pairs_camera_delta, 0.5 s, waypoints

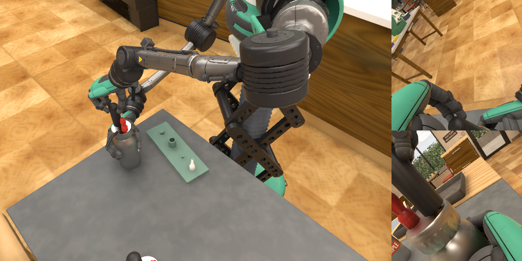R -210 59 891, 44 81 -38, -89 33 -32, 48, tips 16 14 123, 21 76 125, 5 77 125, -12 82 121, -27 87 108. L -229 -63 801, -1 67 74, 95 23 -20, 18, tips 14 -30 124, 24 -63 126, 6 -63 125, -10 -43 56, -22 -42 51. Base. Camera 794, 1 -67 -74

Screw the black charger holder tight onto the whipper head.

R: position x=+0 y=+1 z=+1 rotation rx=+0.4 ry=+0.1 rz=-0.2 grip=-15 thumb thumb_x=+2 thumb_y=+40 thumb_z=-9 index index_x=-1 index_y=-22 index_z=-4 middle middle_x=+0 middle_y=-14 middle_z=-4 ring ring_x=-1 ring_y=-8 ring_z=-1 little little_x=+0 little_y=-2 little_z=+1 | L: position x=-2 y=+1 z=-1 rotation rx=-0.7 ry=+27.3 rz=+30.4 grip=-15 thumb thumb_x=+3 thumb_y=-24 thumb_z=-8 index index_x=-3 index_y=+13 index_z=-4 middle middle_x=+0 middle_y=+11 middle_z=-5 ring ring_x=-1 ring_y=+0 ring_z=+0 little little_x=+1 little_y=+1 little_z=+1 | base forward=+0 left=+0 turn_left=+0.0
